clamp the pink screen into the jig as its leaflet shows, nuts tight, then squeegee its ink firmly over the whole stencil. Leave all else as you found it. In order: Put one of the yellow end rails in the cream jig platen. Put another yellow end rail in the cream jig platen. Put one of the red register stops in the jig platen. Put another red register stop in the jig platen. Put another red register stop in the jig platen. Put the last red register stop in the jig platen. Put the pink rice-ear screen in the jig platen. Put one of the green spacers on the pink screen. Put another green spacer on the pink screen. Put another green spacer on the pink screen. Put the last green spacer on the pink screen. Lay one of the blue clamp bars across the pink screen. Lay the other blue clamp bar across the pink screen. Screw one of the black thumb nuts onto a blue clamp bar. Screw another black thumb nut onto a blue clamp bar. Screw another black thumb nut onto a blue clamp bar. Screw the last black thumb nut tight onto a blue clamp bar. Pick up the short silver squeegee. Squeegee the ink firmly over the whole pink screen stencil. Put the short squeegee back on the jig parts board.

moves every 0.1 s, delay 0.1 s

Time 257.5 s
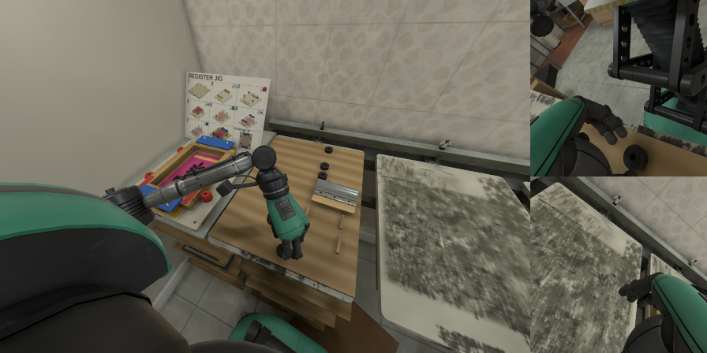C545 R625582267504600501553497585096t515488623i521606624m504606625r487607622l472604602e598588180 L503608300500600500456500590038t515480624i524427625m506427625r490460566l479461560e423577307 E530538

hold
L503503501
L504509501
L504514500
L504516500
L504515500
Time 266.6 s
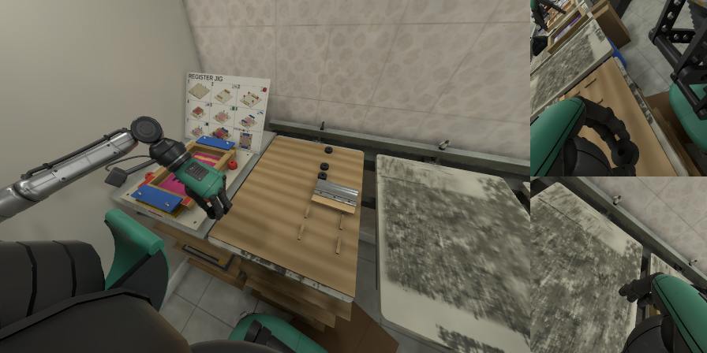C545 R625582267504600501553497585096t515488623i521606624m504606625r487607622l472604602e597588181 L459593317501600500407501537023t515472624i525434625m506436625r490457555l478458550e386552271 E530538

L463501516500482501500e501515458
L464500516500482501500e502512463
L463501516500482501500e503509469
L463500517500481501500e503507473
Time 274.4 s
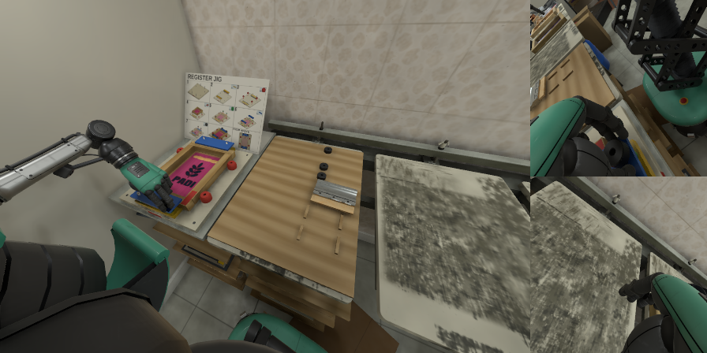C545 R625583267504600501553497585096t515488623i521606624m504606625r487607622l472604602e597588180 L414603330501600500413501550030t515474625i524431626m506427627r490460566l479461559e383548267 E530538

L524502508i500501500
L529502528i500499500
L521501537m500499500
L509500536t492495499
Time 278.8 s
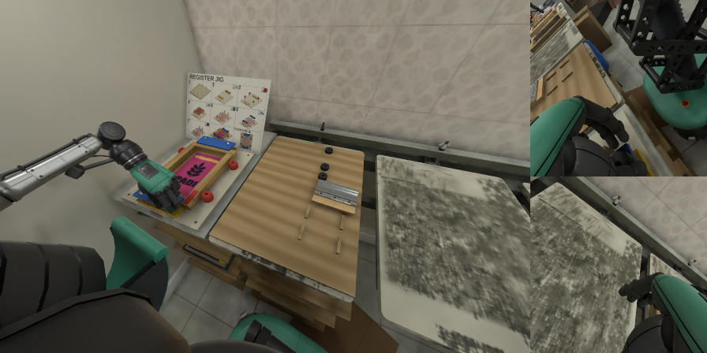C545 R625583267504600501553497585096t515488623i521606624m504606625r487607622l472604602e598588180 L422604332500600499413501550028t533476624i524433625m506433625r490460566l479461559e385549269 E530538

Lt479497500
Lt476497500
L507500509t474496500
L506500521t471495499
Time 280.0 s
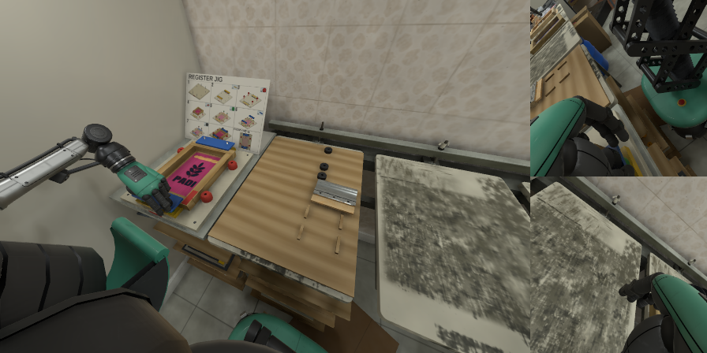C545 R625582267504600501553497585096t515488623i521606624m504606625r487607622l472604602e598588181 L415603328501600501413501550026t514473624i524433625m506432626r490460566l479461559e384550265 E530538

L528502528i500499500e503497528
L522501540i500499500e505496535
L513501541t492500499
L503500524t478501501
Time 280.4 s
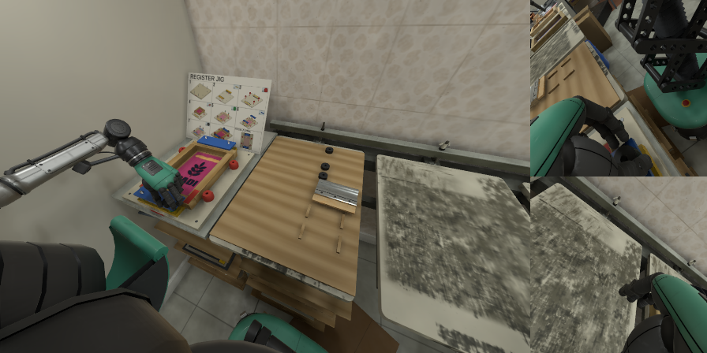C545 R625582267504600502553497585096t515488623i521606624m504606625r487607622l472604602e598588181 L422604336500600498413501550026t539474623i524433625m507433625r490460566l479461559e385548273 E530538

L497502501t484496500
L491501484t493499500
L490501480t495499500
L494502487t497500500
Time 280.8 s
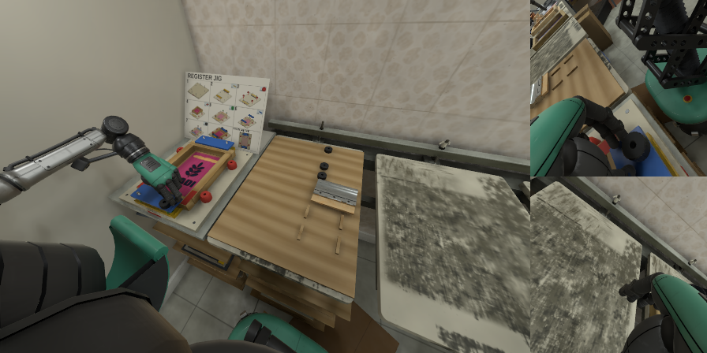C545 R625582267504600501553497585096t515488623i521606624m504606625r487607622l472604602e597588180 L420603336501600500413501550027t514474624i524432625m506433625r490460566l479461559e385547273 E530538

L499502496t501500500
hold
Lt504500500
Lt504499500m500503500
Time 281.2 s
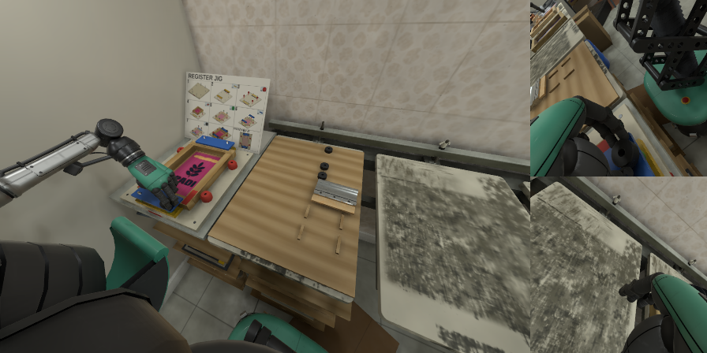C545 R625582267504600501553497585096t515488623i521606624m504606625r487607622l472604602e597588180 L419603333501600500413501550027t511474624i524432625m506433625r490460566l479461559e384548270 E530538

Li499500500m500505500
Li500501500m500501500
Lt503485496i499507498m500506497r500499499l500500499
Lt504471490i499514496m499513494r500500497l500500497
Lt506462484i498518494m499517492
L501501500500501500500t506464485m499517492r500500497l501499497
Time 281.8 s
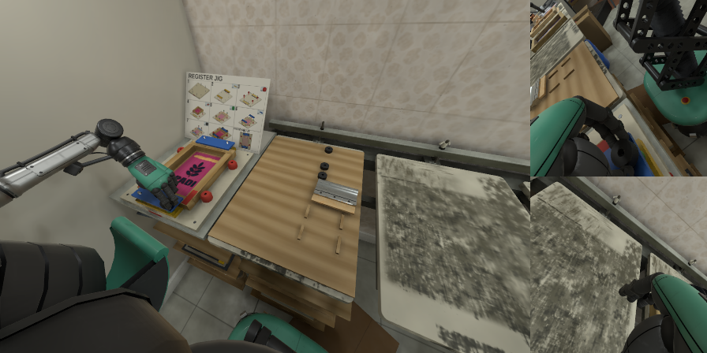C545 R625582267504600501553497585096t515488623i521606624m504606625r487607622l472604602e597588180 L419603333501600500413501550024t513473624i524433625m506434625r490460565l479461558e384548270 E530538

L502501500500508500500i497518494m500518492r500500497
L502501500500515500500r500500497l501499498
L501501500499519500500r500500497l500500498
L501501499499520500500
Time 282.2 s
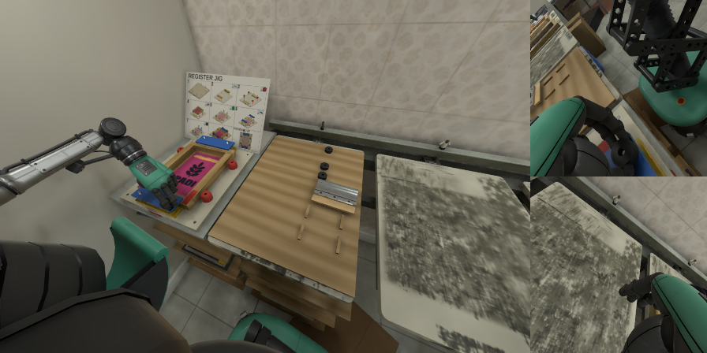C545 R625582267504600501553497585096t515488623i521606624m504606625r487607622l472604602e597588180 L419603333501600501419501558023t514472624i523433625m507435625r490460561l479460555e385547272 E530538

L501501499499520500500t503465485m498517493r500499497l500500498
L501501499500521500500
L501501499500521500500e501489509
L501501500500521500500r500499499l500499499
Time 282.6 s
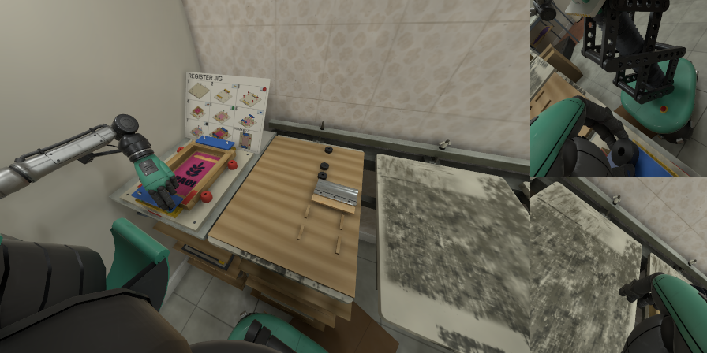C545 R625582267504600501553497585096t515488623i521606624m504606625r487607622l472604602e597588180 L419603333501600500437501578023t515472624i523433625m505436625r490459558l479460552e386544278 E530538

L501501500499521500500
L500502500499520500500t500464485m501515493r499499499l500499499
L500501500499520500500
L500501500500521500500
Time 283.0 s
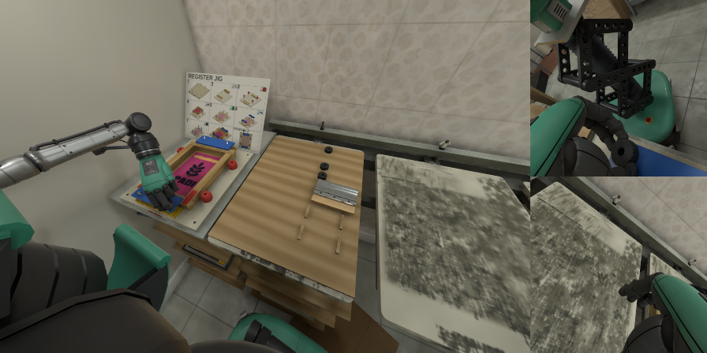C545 R625583267504600501553497585096t515488623i521606624m504606625r487607622l472604602e597588180 L419603333501600500461500592022t517472624i523433625m504436625r490458557l478459551e388541283 E530538

L500502499500521501500t498465485r500499499
L500502500500520501500
L500502500499516500500
L500501500499511500500t497465485
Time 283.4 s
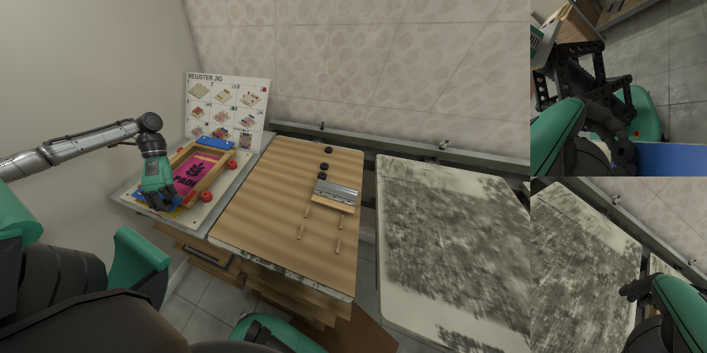C545 R625583267504600501553497585096t515488623i521606624m504606625r487607622l472604602e597588180 L419603333501600500488500599022t516472624i523433625m505436625r490458556l478459551e389540287 E530538

L500502500500508500500
L500502500500508501500
L500502500500508501500t495465485r500499500
L499502500499508500500
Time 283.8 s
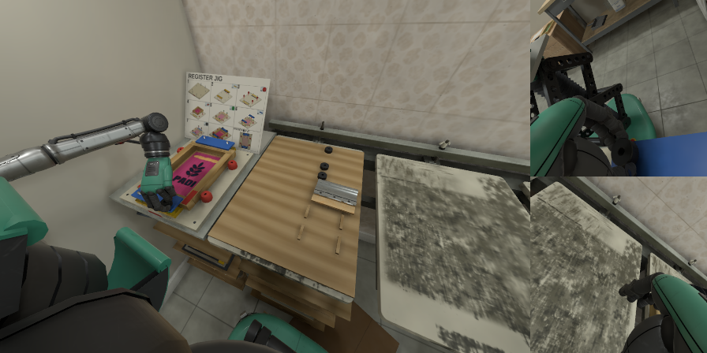C545 R624583267504600501553497585096t515488623i521606624m504606625r487607622l472604602e597588180 L419603333501600500500500600022t517472624i523433625m505436625r490458556l478459551e390539288 E530538

L499502500500508500500
R501502499500500500500 L501501499500499501500t493465484
L501501499500496501500
hold
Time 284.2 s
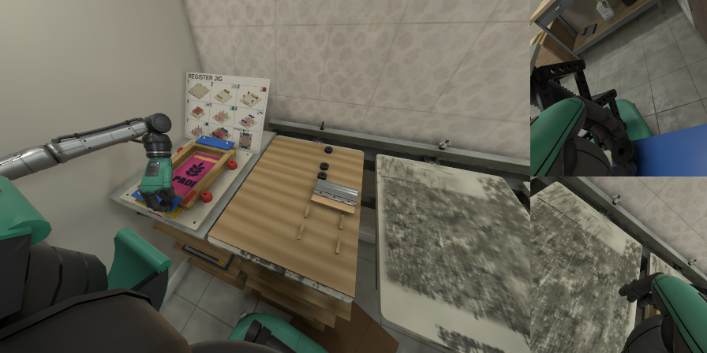C545 R624583267504600501553497585096t515488623i521606624m504606625r487607622l472604602e597588180 L419603333501600500505500600022t517472624i523433625m505436625r490457556l478459551e390539289 E530538

R502501501 Lt492465484
hold
L502500499500500500500
hold
hold
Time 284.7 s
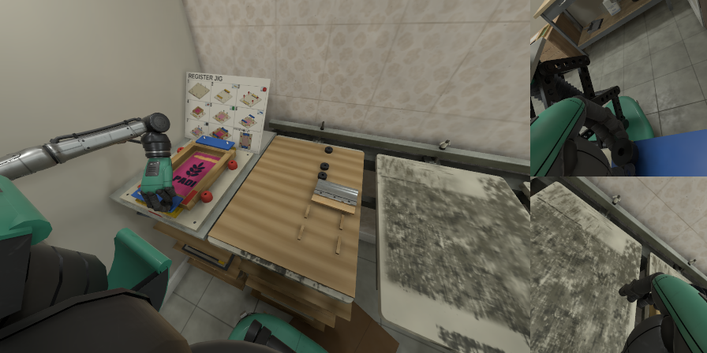C545 R625583266504600501553497585096t515488623i521606624m504606625r487607622l472604602e597588179 L419603333501600500502500600022t515472624i523433625m505436625r490457556l478459551e390539288 E530538

hold
hold
L503500499500491500500t497480493i499510497m501509496
L503498500500481500500t502498500i500501500m500501500
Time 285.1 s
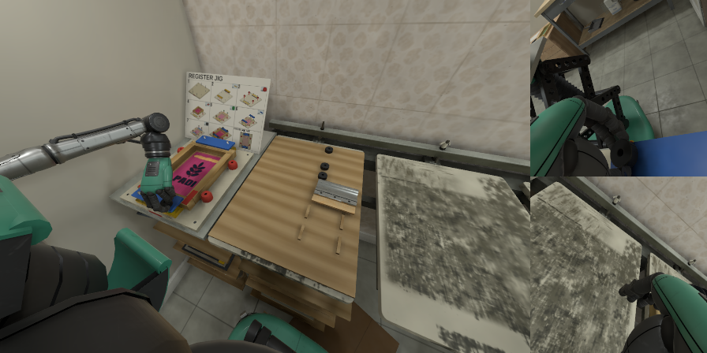C545 R625582266504600501553497585096t515488623i521606624m504606625r487607622l472604602e597588179 L419603333501600500501500600022t509472623i524434625m505435625r490457556l478459551e390539288 E530538

L505488501500483500500t503501500i500498500m499500500
L508477503500491500500t504501500i499497500m499499500
L521471507500493500500t503501500i499497500m500499500
L536475512500491500500t502507500i500494500m500494500r500501502l500501502
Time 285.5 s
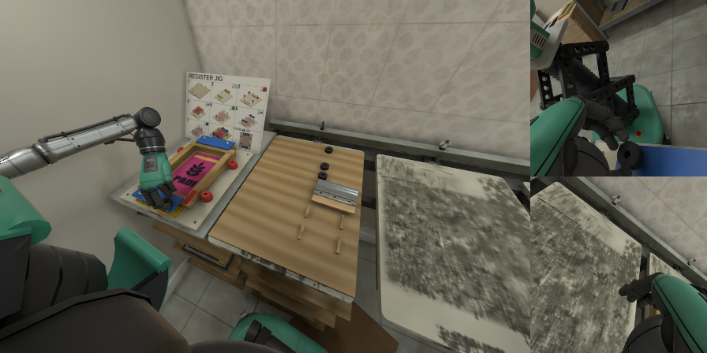C545 R625582266504600501553497585096t515488623i521606624m504606625r487607622l472604602e597588180 L420599333501600500482500598025t511473624i524432625m505434625r490457556l478459551e389539286 E530538

L550485516500488501500t502508501i500493501m501492500r500502506l500502505
L558495518500485501500t502506501i500496501r500501504l500501504
L561500518500484500500t502502500i500499500r500503504
L561502518500484500500r500502504l501500502
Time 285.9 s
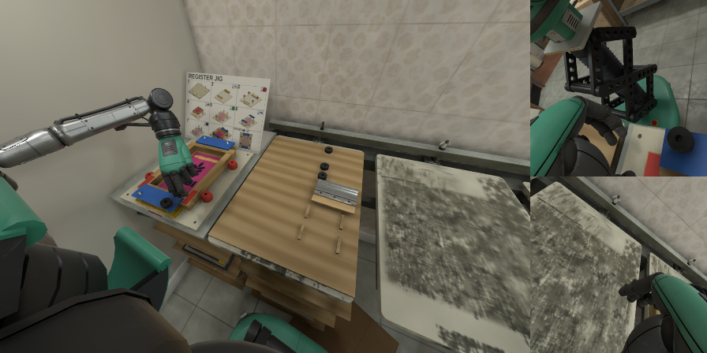C545 R625583266504600501553497585096t515488623i521606624m504606625r487607622l472604602e597588180 L437591338500600500466500594040t513480624i523425626m506427625r490459561l478460555e394537295 E530538

L559502518500485500500t501500500
L556502517500486500500l500500502
L546502514501488500500r500499502l500500502
L535502511501491500500
